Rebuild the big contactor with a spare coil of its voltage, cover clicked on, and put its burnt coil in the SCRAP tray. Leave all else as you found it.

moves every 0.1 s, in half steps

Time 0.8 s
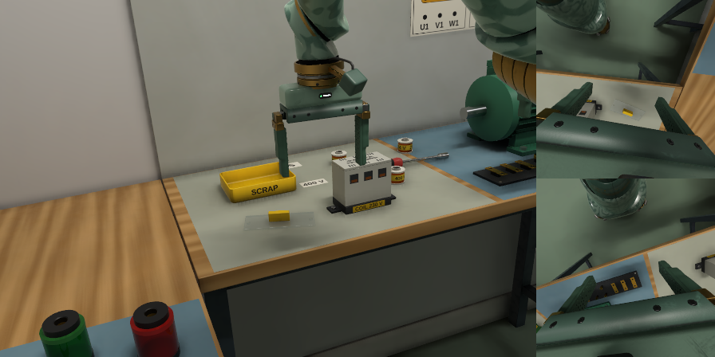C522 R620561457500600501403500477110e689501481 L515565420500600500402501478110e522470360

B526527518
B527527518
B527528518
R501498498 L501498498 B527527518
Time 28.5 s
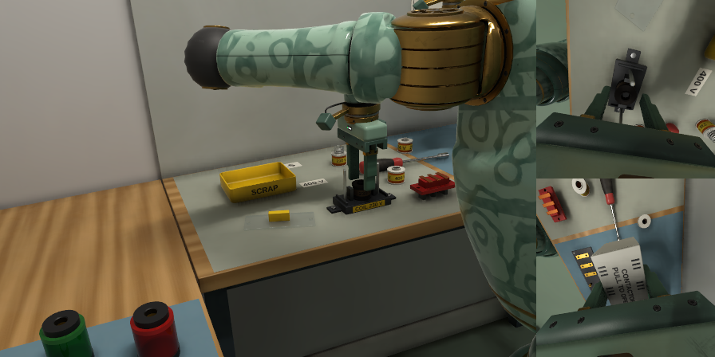C522 R603553529500600500467500594054e670503504 L539593467500600500468500595052e479523430

hold
hold
hold
hold
L498500499500500500479
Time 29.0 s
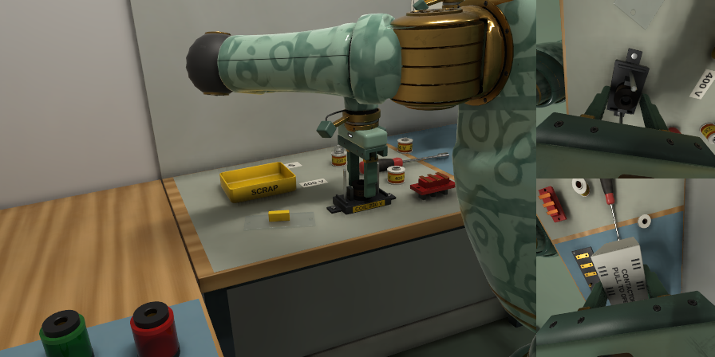C522 R603553529500600500467500594054e670503504 L539596467500600500468500595052e479524430

hold
hold
hold
L501496498
L501476498
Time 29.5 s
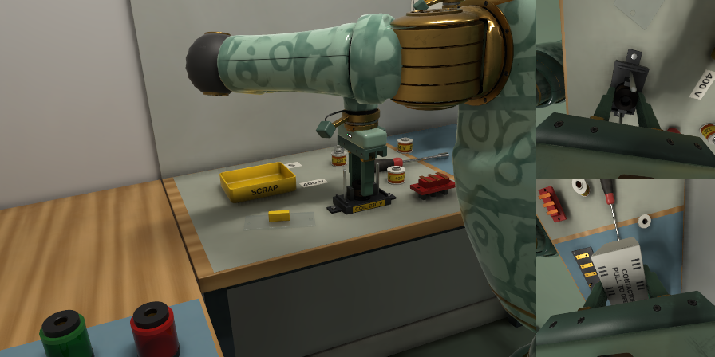C522 R603553529500600500467500594054e670503504 L539596467500600500468500595036e479524430

L500452500
L502432501
L499422502
L480424510
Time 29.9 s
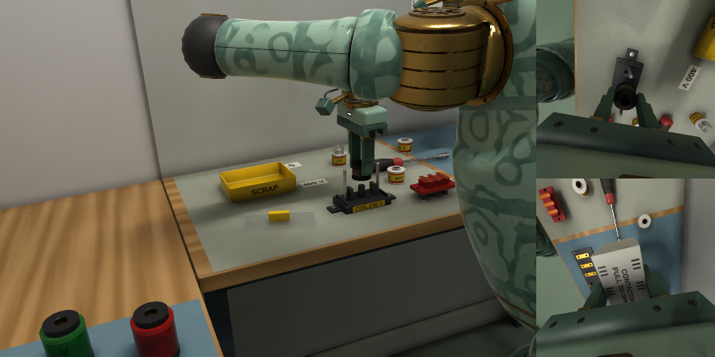C522 R603553529500600500467500594054e670503504 L539586467500600500468500595036e479516429

L457438522
L432466535
L413492546
L405506550
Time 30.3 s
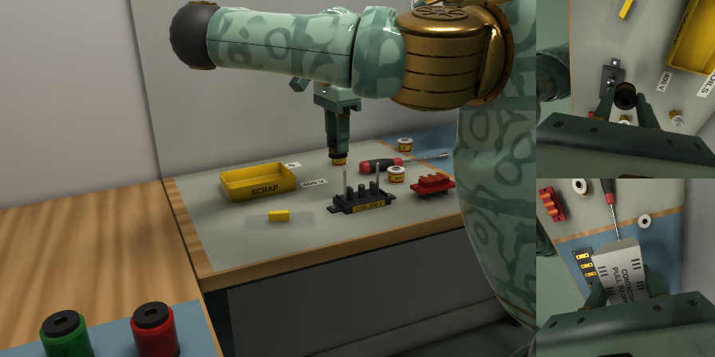C522 R603553529500600500467500594054e670503504 L526576475500600500468500595036e476514423

L404510551
L402510550
L402510550
L402510550
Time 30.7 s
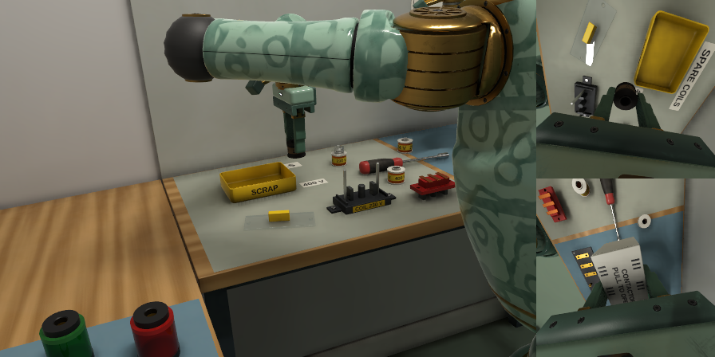C522 R603553529500600500467500594054e670503504 L506578486501600500468500595036e474517421

L405512550
L416524546
L430538537
L458544521
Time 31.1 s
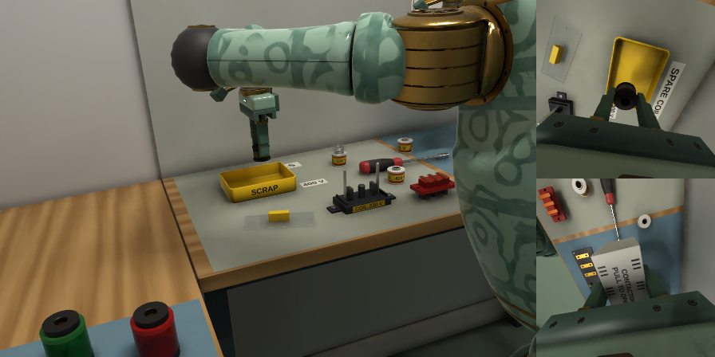C522 R603553529500600500467500594054e670503504 L489583495501600500468500595036e476522424

L483540509
L496524502
L500508500
hold
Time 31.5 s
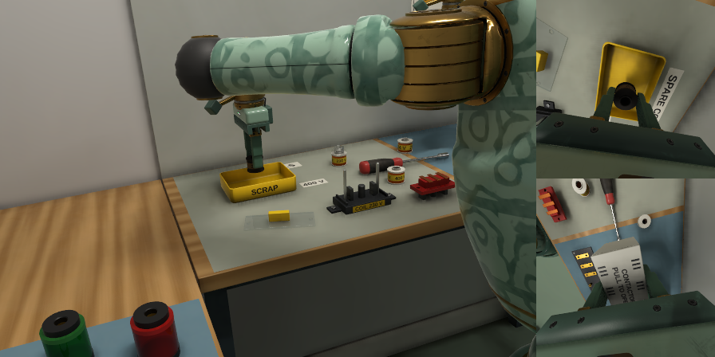C522 R603553529500600500467500594054e670503504 L486588497500600500468500595036e476525425

hold
L501514498
L501532498
L501542498
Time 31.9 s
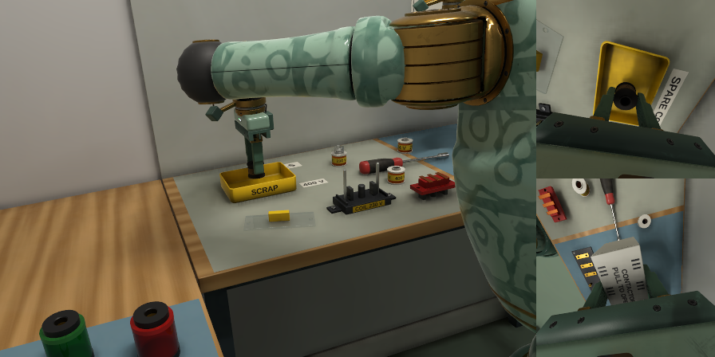C522 R603553529500600500467500594054e670503504 L486593497500600500468500595036e476526425

L501538498
L501530498
L501520498
hold
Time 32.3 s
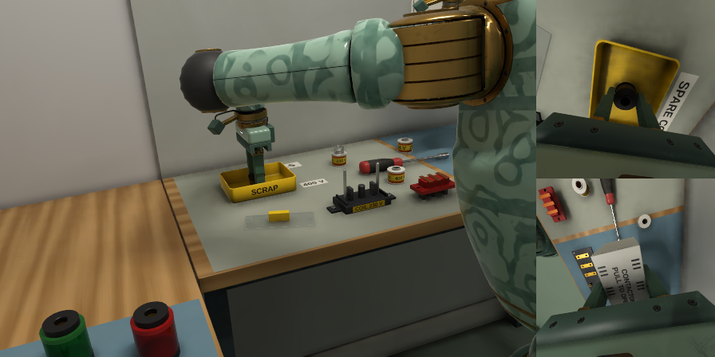C522 R603553529500600500467500594054e670503504 L486599497500600500468500595036e477530426

hold
L500500500
hold
L501500498500500500517
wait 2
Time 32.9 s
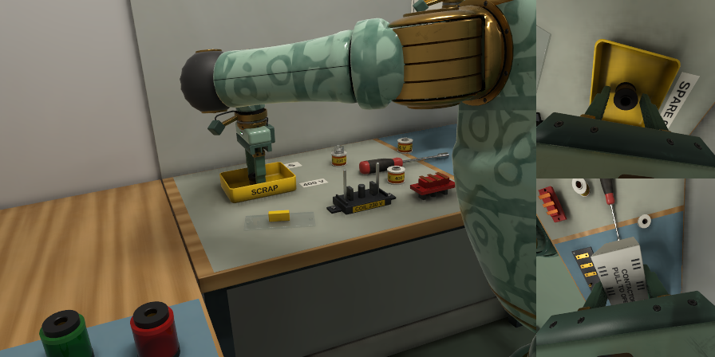C522 R603553529500600500467500594054e670503504 L487599497500600500468500595053e477530426

hold
L498494499
L498478499
L502456501
